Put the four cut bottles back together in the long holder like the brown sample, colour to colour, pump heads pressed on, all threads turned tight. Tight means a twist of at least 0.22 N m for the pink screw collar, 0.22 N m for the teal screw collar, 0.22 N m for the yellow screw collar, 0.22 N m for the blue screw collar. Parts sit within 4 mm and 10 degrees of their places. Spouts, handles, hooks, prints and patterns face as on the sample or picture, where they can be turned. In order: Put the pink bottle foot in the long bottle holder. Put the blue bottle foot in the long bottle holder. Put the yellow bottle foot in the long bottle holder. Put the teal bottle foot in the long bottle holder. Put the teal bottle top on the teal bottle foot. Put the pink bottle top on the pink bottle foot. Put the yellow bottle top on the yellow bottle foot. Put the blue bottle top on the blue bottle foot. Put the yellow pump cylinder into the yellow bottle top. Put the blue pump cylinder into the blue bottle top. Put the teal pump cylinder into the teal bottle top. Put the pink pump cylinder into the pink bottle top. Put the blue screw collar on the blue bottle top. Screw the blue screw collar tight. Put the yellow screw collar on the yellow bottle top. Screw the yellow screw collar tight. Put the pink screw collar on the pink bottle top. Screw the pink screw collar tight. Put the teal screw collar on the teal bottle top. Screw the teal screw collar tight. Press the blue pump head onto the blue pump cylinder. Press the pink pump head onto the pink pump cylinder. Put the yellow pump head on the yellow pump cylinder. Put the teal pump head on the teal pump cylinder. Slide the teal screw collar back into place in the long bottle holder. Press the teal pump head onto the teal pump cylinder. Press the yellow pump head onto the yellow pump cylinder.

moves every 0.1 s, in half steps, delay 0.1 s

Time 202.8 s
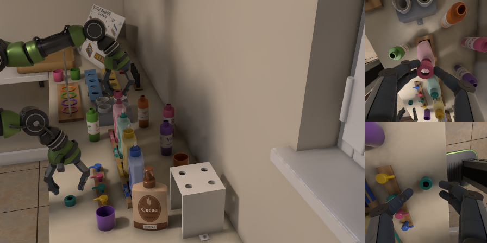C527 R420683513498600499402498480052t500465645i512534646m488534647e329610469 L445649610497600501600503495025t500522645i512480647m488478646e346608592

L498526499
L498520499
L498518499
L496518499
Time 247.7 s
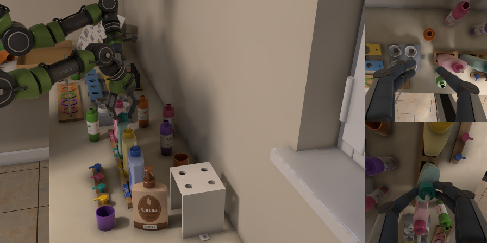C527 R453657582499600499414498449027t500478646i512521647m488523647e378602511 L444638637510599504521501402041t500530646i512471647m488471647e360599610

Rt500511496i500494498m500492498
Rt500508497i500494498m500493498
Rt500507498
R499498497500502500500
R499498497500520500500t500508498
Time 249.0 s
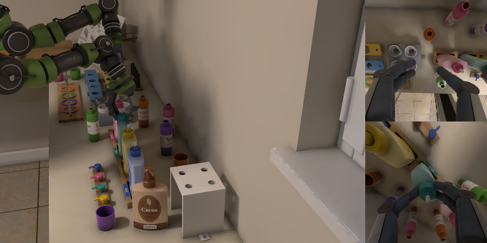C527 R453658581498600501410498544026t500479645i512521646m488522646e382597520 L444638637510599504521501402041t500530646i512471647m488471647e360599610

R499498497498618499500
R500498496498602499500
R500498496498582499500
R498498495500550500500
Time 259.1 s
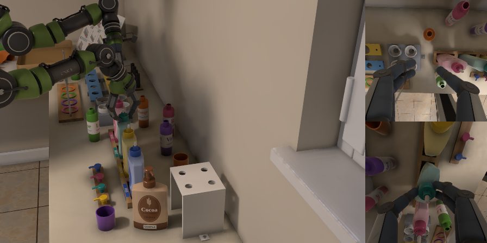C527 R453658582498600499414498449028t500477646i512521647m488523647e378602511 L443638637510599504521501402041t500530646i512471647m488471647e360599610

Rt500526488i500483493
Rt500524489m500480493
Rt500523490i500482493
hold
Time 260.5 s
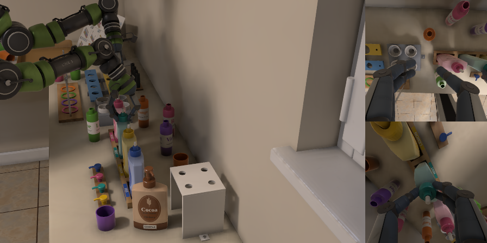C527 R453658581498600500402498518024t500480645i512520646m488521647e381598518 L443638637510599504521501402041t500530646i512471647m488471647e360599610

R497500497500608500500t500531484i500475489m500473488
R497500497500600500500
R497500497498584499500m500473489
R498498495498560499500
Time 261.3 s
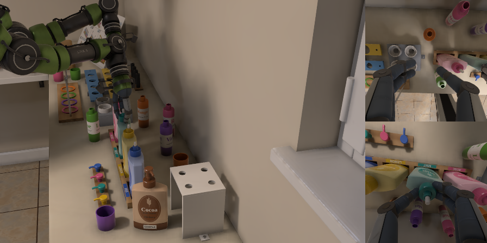C527 R453659581499600502453498588023t500480644i512520646m488521646e390586530 L443638637510599504521501402041t500530646i512471647m488471647e360599610

hold
R499498497500512500500
R499496497500522500500
R499494497500530500500
R499494497500530500500
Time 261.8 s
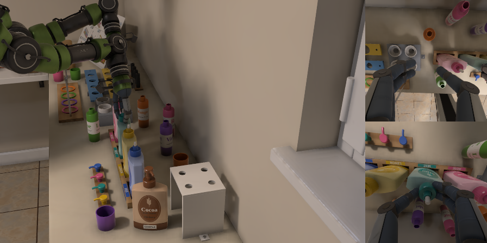C527 R453658581499600502459498591023t500480644i512520646m488521646e392585531 L443638637510599504521501402041t500530646i512471647m488471647e360599610

R497496497500522500500
hold
hold
hold
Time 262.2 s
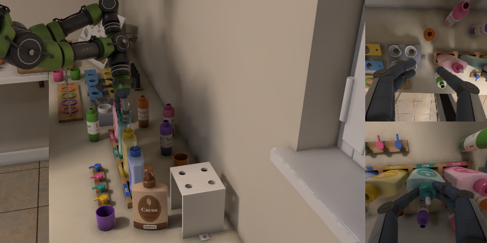C527 R453658581499600502469498595024t500480644i512520646m488522647e393583532 L444638637510599504521501402041t500530646i512471647m488471647e360599610

hold
hold
R500498496500496500500
R500498496500488500500t500525489i500479492m500476491
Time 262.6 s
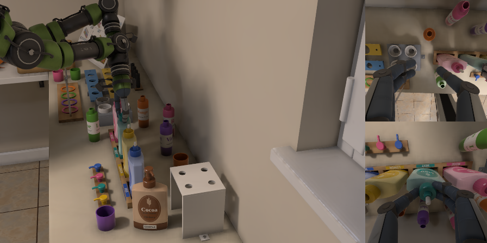C527 R453658581499600502469498595024t500480644i512520646m488522647e393583532 L443638637510599504521501402041t500530646i512471647m488471647e360599610

R498498495500476500500t500520492i500483493m500480493
R497498497501468498500t500517494i500485495m500483494
R497498497501466498500t500515495i500487495m500485495
R499498497499470497500t500512496i500490496m500488496
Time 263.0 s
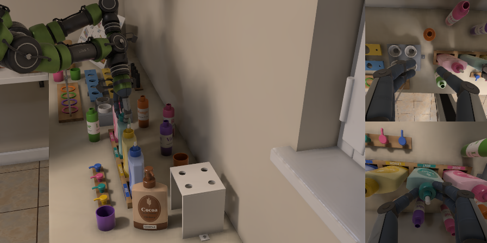C527 R453658581499600502455498589024t500480645i512520646m488521647e391586531 L444638637510599504521501402041t500530646i512471647m488471647e360599610

Rt500508498i500493498m500490497
R499498497500492500500m500491497
Rt500508498i500493498
Ri500494498m500492498
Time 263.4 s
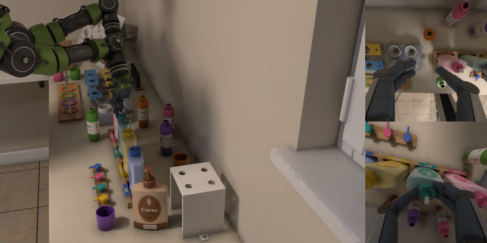C527 R453658581499600501446498584025t500479645i512521646m488521647e389588529 L443638637510599504521501402041t500530646i512471647m488471647e360599610

R497498497500500500500t500508498
Rt500506499i500495499m500494499
Rt500502500i500498500m500498500
Rt500499500i500501500m500501500
R499498497t500498500i500502500m500502500
Rt500497499i500503499m500503499
Rt500496500i500504500m500504500
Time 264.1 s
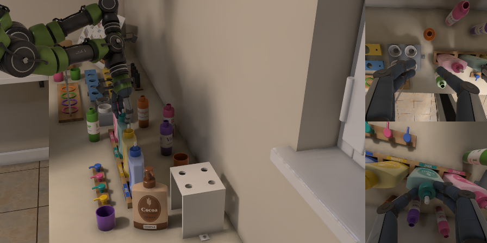C527 R453658581499600501446498584031t500476646i512523646m488524647e389588529 L443638637510599504521501402041t500530646i512471647m488471647e360599610

Rt500494500i500506500m500505500
Rm500504500
hold
hold
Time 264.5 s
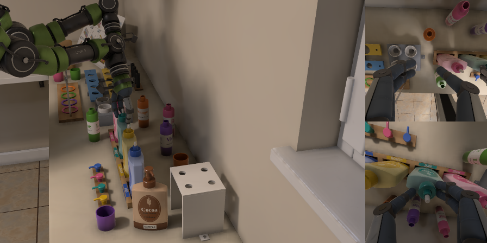C527 R453658581499600501446498584041t500470646i512528646m488528647e389588529 L444638637510599504521501402041t500530646i512471647m488471647e360599610

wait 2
R499496497
R499486497
R497472497
R498452495
R495434492500502500500
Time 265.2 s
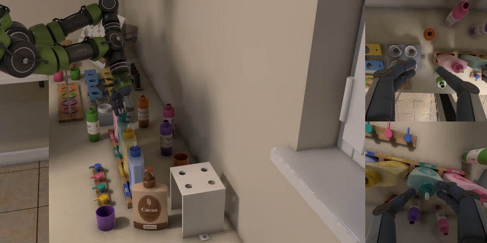C527 R453654581499600502446498584042t500470646i512529646m488529647e389588529 L444638637510599504521501402041t500530646i512471647m488471647e360599610

R481426476500510500500
R463432456502520501500
R445476435505524498500
R435522422508524495500
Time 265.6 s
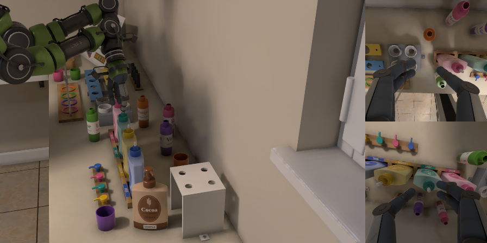C527 R450644577499600502452498587042t500470646i512529646m488529647e386591526 L444638637510599503521501402041t500530646i512471647m488471647e360599610

R435556422509522493500
R444562432508520495500
R459552450506516496500
R470538465504514500500
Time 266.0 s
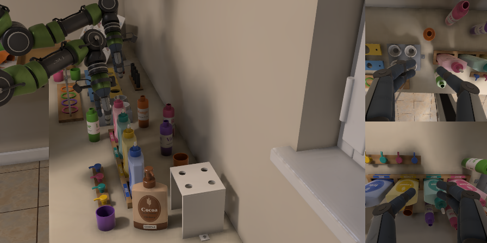C527 R440652565504600508463494593042t500470646i512529646m488529647e376602513 L443638637510599504521501402041t500530646i512471647m488471647e360599610

R479528475502510501500
R482524478502510501500
R482524478502508501500
R482522478502508501500
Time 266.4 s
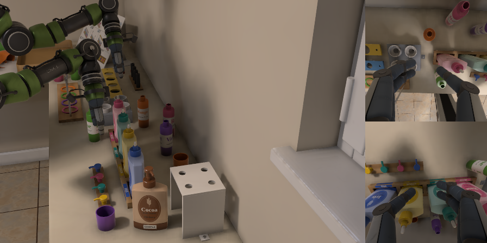C527 R436658561504599509470493595042t500470646i512529646m488529647e371606507 L444638637510599504521501402041t500530646i512471647m488471647e360599610

R482522478500510500500
R482522478500510500500
R484524481499510502500
R484524481501510503500
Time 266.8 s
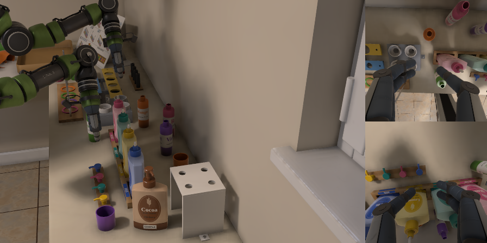C527 R433662557505599509475493597042t500470646i512529646m488529647e369607504 L443638637510599504521501402041t500530646i512471647m488471647e360599610

R484524481501510503500
R484524481499510502500
R485526482499510502500
R489528485499512504500
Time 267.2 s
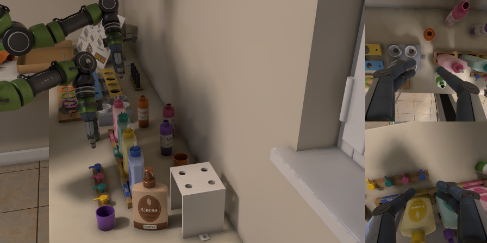C527 R430666555504600508481492598042t500470646i512529646m488529647e368608502 L444638637510599504521501402041t500530646i512471647m488471647e360599610

R493530489499512504500
R500532496496512505500
R503532499496512505500
R506532500494512504500
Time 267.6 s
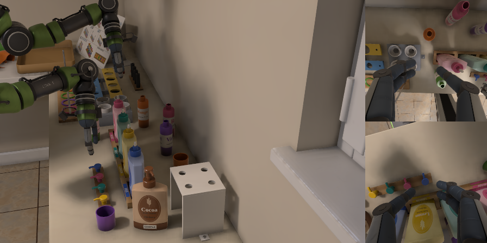C527 R430672554501600506488494599042t500470646i512529646m488529647e369607503 L443638637510599504521501402041t500530646i512471647m488471647e360599610

R509530499497510503500
R510528497497506503500
R511528498
R511526498
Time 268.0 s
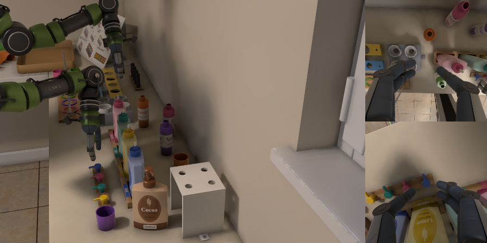C527 R432677554500600504493496600042t500470646i512529646m488529647e372606506 L444638637510599504521501402041t500530646i512471647m488471647e360599610

R507520498
hold
hold
hold
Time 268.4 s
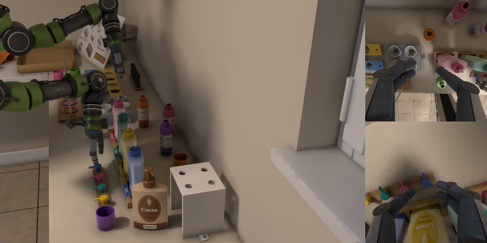C527 R433680554500600504493496600042t500470646i512529646m488529647e374605507 L444638637510599504521501402041t500530646i512471647m488471647e360599610

R499512497500502500500t500504500i500496501m500496500
R499524497t500503499i500499500m500498499
R499538497t500507498i500496499m500495499
R499544497t500502500i500498500m500499500
R499540497t500505499i500496499m500496499
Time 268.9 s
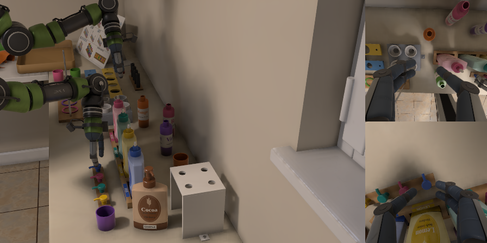C527 R433684554500600504494496600035t500474645i512526646m488526646e375604508 L443638637510599504521501402041t500530646i512471647m488471647e360599610

R498532499t500500501i500499500m500499500
R498518499t500499501
Ri500501501m500501501
hold
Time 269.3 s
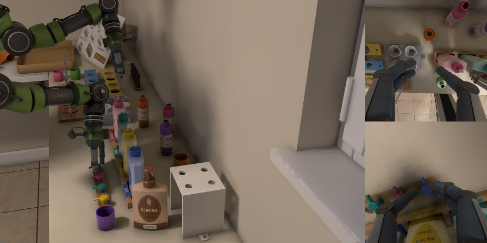C527 R433690554500600504494496600032t500475646i512524646m488524646e376603510 L444638637510599504521501402041t500530646i512471647m488471647e360599610

Rt500499500
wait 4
R501500498
hold
hold
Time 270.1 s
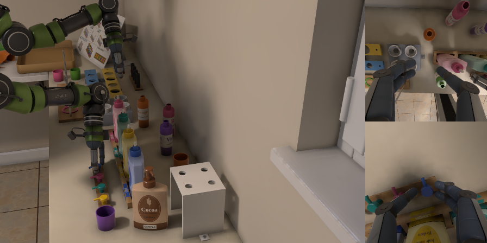C527 R433690554500600504494496600034t500474646i512525647m488525647e377603510 L444638637510599504521501402041t500530646i512471647m488471647e360599610

hold
Rt500505500i500495500m500496500
Rt500506500m500495500
Rt500506500i500494500m500495500
Rt500506500i500494500m500495500
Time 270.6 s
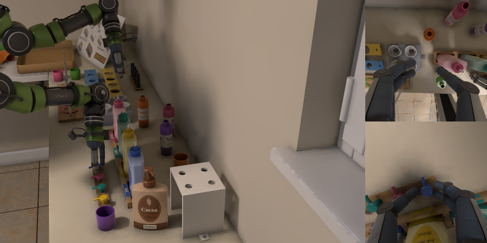C527 R433690554500600504494496600027t500478646i512522647m488522647e377603510 L444638637510599504521501402041t500530646i512471647m488471647e360599610

Rt500506500i500494500m500495500
Rt500506500i500494500m500495500
Rt500500499i500499500m500495500
Rt500503499i500497499m500499500
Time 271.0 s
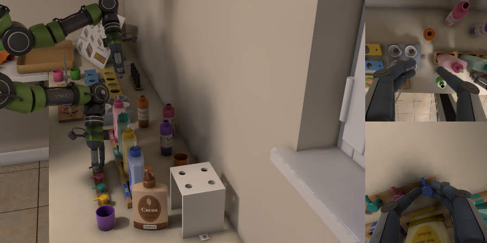C527 R433690554500600504494496600017t500483646i512517648m488517647e377603510 L444638637510599504521501402041t500530646i512471647m488471647e360599610

Rt500513495i500490496m500493497
Rt500522490i500483493m500487494
Rt500524488i500480491m500483492
Rt500522489
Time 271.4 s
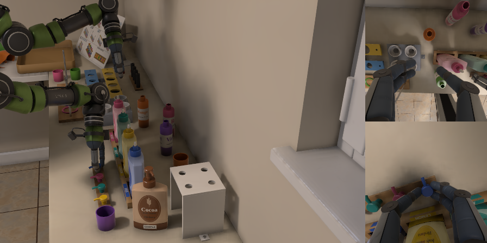C527 R433690554500600504494496600014t500485645i512517647m488515646e377603510 L444638637510599504521501402041t500530646i512471647m488471647e360599610

hold
hold
R499494497m500484493
R499474497
R500450496500496500500
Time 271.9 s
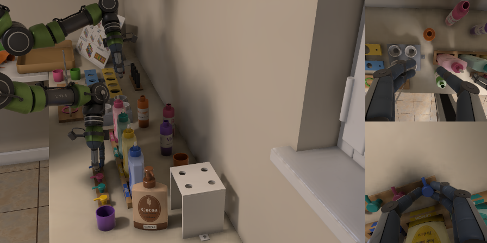C527 R433690554500600504494496600013t500486645i512517647m488515646e377603510 L444638637510599504521501402041t500530646i512471647m488471647e360599610

R509420488502490501500
R519400477502482501500
R535388464502476501500t500523488i500478490m500482492
R548388452502472501500t500524488i500477490m500481492
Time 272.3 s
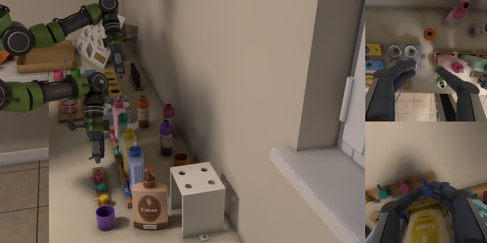C527 R435676552499600505487495599013t500486645i512517647m488515646e373606505 L443638637510599504521501402041t500530646i512471647m488471647e360599610

R560392441502472501500
R568398433500472500500
R572404429501472498500
R574408427501472498500
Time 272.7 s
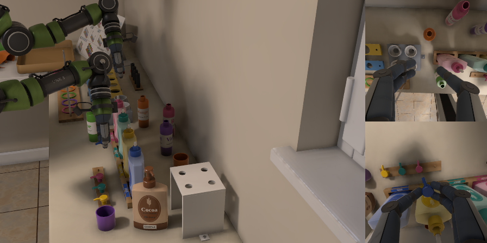C527 R444660544498600506473494596013t500486645i512516647m488515646e374606502 L444638637510599504521501402041t500530646i512471647m488471647e360599610

R577410426502472501500
R579414427502472501500
R577426431500474500500
R574446440500476500500
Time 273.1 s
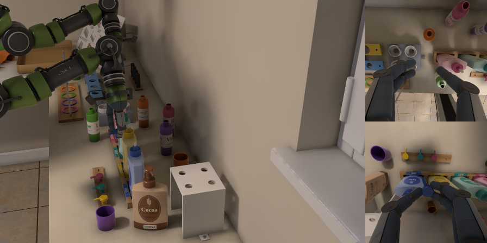C527 R459643530496600507456492589013t500486645i512516647m488515646e381605499 L444638637510599504521501402041t500530646i512471647m488471647e360599610

R556482463500484500500
R537516486
R517526500
hold
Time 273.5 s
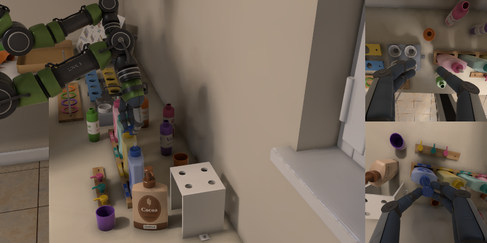C527 R468640524495600507448492585013t500486645i512516647m488515646e386603498 L444638637510599504521501402041t500530646i512471647m488471647e360599610

hold
hold
R496500499
hold
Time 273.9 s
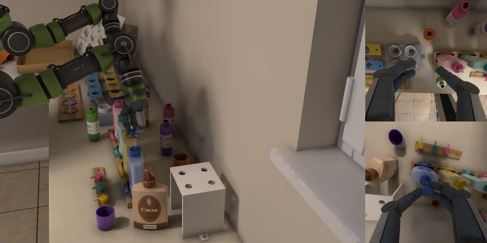C527 R469642525496600506448492585013t500486645i512516647m488515646e386603499 L443638637510599504521501402041t500530646i512471647m488471647e360599610

hold
R496508499497498497500t500526486i500475488m500479490
R496516499493496495500m500478490
R496524499493496495500
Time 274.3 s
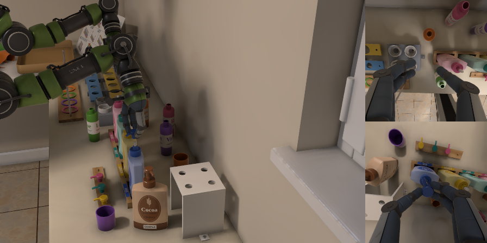C527 R469643525497600505447494585013t500486645i512516647m488515646e385603499 L444638637510599504521501402041t500530646i512471647m488471647e360599610

R497524497
R497524497
R499522497
R499520497
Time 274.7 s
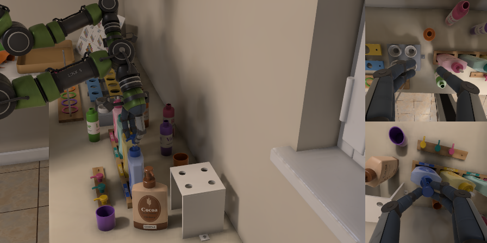C527 R469647525498600503446496584013t500486644i512516647m488515646e384603499 L443638637510599504521501402041t500530646i512471647m488471647e360599610

R497522497
R497524497
R497524497500500500500
R496526499
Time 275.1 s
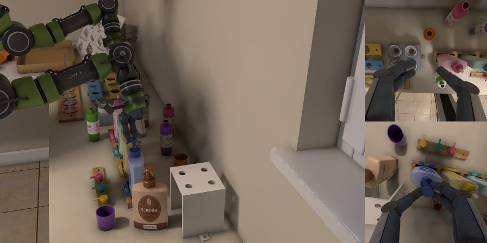C527 R469649525498600503446496584012t500486644i512516647m488515646e384603499 L443638637510599504521501402041t500530646i512471647m488471647e360599610

R497526497
R497528497
R497528497t500527486i500476490m500479491
hold
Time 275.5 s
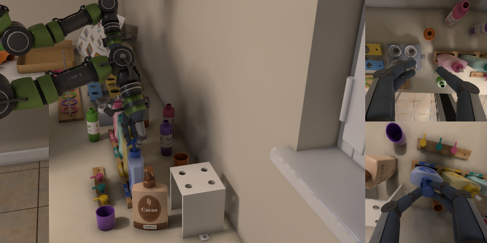C527 R469651525499600503446497584012t500486644i512516646m488515646e384603498 L443638637510599504521501402041t500530646i512471647m488471647e360599610

hold
R495522496
hold
R495514496
R495504496
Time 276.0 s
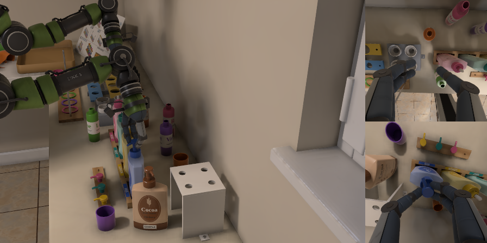C527 R470651525499600504446496584012t500486644i512516646m488515646e384603498 L443638637510599504521501402041t500530646i512471647m488471647e360599610

R495498496
R495492496
R494492498
hold
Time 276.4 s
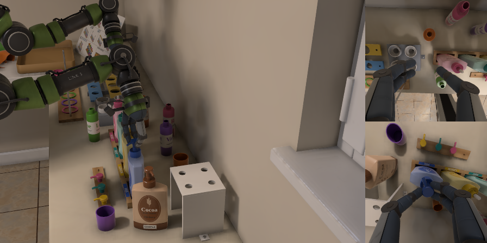C527 R469650525498600503446496584012t500486644i512517647m488515646e384604498 L444638637510599504521501402041t500530646i512471647m488471647e360599610

hold
R497498497
hold
hold
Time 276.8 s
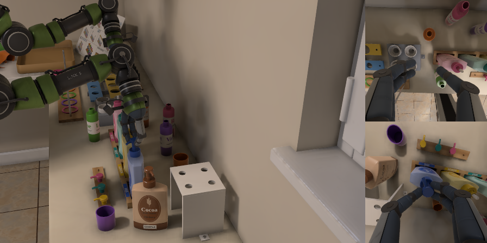C527 R469650525498600503446496584013t500486644i512517647m488515646e384604498 L443638637510599504521501402041t500530646i512471647m488471647e360599610

Rt500523488i500479491m500481492 L489504477500502500500t500499500i500501500m500501500
Rt500510496i500491497m500492497 L479508454500506500500
Rt500499500i500501500m500501500 L465520421499510502500
R497498497t500498500i500502500m500502500 L457526403499514502500
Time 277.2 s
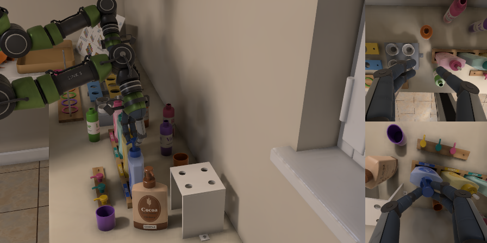C527 R469650525498600503446496584014t500485644i512517647m488515646e384604498 L442639633510599503519501402040t500529646i512472647m488472647e359600608

R497486497t500498500i500503500m500503500 L450536387500518504500
R497472497t500497500i500503500m500504500 L448538382500520504500
R497450490500506500500t500491500i500508500m500509500 L449542379500522504500
R494436476498514499500t500491500i500506499 L452542377500522504500
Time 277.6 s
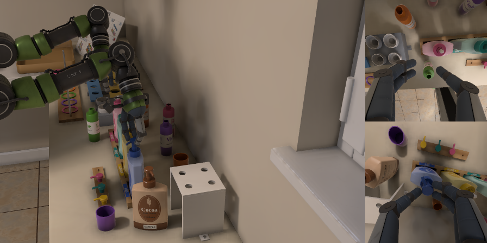C527 R469646524498600503447496585025t500480645i512522647m488521646e384604498 L433646611508600503508502400040t500529646i512472647m488472647e348607597

R491438445496524499500m500505500 L460544374500522504500
R484450417496532499500t500497501i500501500 L467544372500520504500
R480470399496536499500 L480544371500520504500
R480484399496534499500 L493546369501520503500
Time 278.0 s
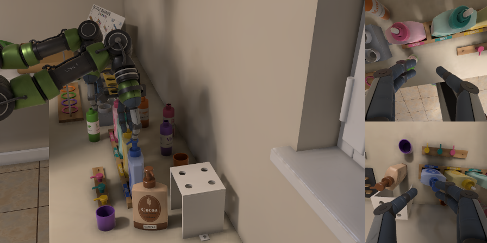C527 R467637513500600502461498592036t500473645i512526647m488526646e384604495 L427654590505600503495503400040t500529646i512472647m488472647e340610590

R484500417496526499500 L508546369499522502500
R488512442498518499500 L520546371499520502500
R493512467 L530544374499520504500
L537544377501520503500
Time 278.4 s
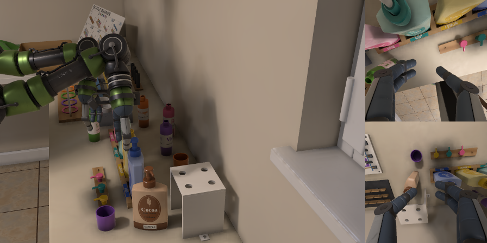C527 R465638501500600501473499596036t500473646i512526647m488526646e381606491 L430662567504600503483504402040t500529646i512472647m488472647e344609585

L541544379501522503500
L541546379501522503500
L536550387501520503500
L526556403499518502500
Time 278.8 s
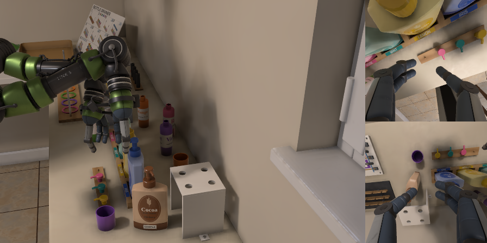C527 R465638500500600500474500596036t500473646i512526647m488526646e381606491 L437670547502600504470505405040t500529646i512472647m488472647e357604578

L508558439500512500500
L491554473
L486536497
hold
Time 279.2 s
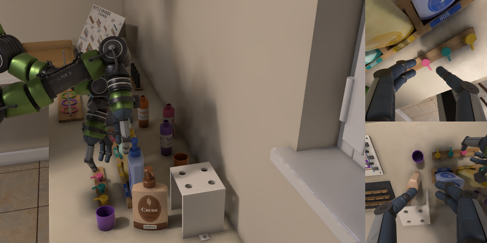C527 R465638500500600501474500596036t500473646i512526647m488526646e381606491 L438679539501600505465505406040t500529646i512472647m488472647e362601574

hold
L497500501
hold
hold
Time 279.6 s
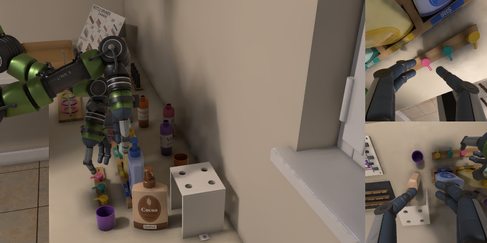C527 R465638501500600500474500596036t500473646i512526647m488526646e381606491 L437680539502600504465505406040t500529646i512472647m488472647e361601575

hold
R495498502 L497498503
hold
hold
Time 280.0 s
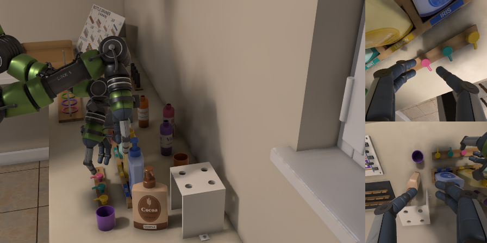C527 R465638501500600500474500596036t500473646i512526647m488526646e381606491 L437680539502600504465505406040t500529646i512472647m488472647e361601575

hold
L499498502
hold
hold
L497512501t500497499i500502499m500502499
